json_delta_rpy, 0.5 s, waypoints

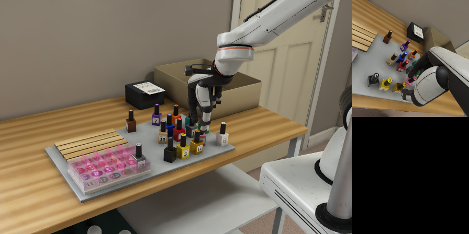R 392 269 117, 0 0 -100, 100 -5 0, 22, tips 21 36 176, 22 97 178, 9 61 105, -14 57 94, -30 55 84. Camera -487 717 593, 83 -35 -43, -37 -93 4

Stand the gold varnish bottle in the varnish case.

{"arm": {"position": {"x": 1.2, "y": 1.0, "z": -0.4}, "rotation": {"roll": -0.1, "pitch": -0.1, "yaw": -0.1}, "thumb": {"thumb_x": 0.2, "thumb_y": 0.6, "thumb_z": 0.0}, "index": {"index_x": 0.3, "index_y": -0.2, "index_z": -0.1}, "middle": {"middle_x": -0.1, "middle_y": 0.3, "middle_z": 0.4}, "ring": {"ring_x": -0.2, "ring_y": 0.3, "ring_z": -0.3}, "little": {"little_x": 0.5, "little_y": -0.1, "little_z": 0.0}}}
